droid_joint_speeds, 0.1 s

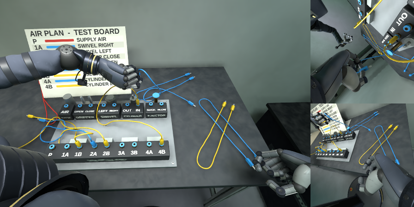R joints 27 74 -34 128 114 -59 34, 329 -151 126, -60 61 -52, 80 48 -35, 13, tips 17 27 107, 18 67 107, 6 43 75, -10 40 66, -21 39 59. L joints 106 92 -113 118 -26 40 8, 480 266 198, 87 -46 -20, 50 82 27, 0, tips 18 -35 106, 19 -56 109, 7 -45 63, -10 -43 56, -22 -42 51. Torso joints 680. Base. Head 26 49. Camera 120 34 526, 59 29 -75, 44 -90 0

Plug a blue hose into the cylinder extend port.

[0.01, -0.01, 0.00, 0.00, -0.01, -0.01, 0.02, 0.87, 0.000, 0.000, 0.000, 0.000, 0.000, 0.000, 0.000, 0.000, 0.000, 0.000, 0.000, 0.000, 0.000, 0.000, 0.000, 0.18, 0.37, -0.35, -0.05, -0.02, 0.15, 0.77, 1.00, 0.000, 0.000, 0.000, 0.000, 0.000, 0.000, 0.000, 0.000, 0.000, 0.000, 0.000, 0.000, 0.000, 0.000, 0.000, -0.001, 0.000, 0.000, 0.00, 0.00, 0.00]
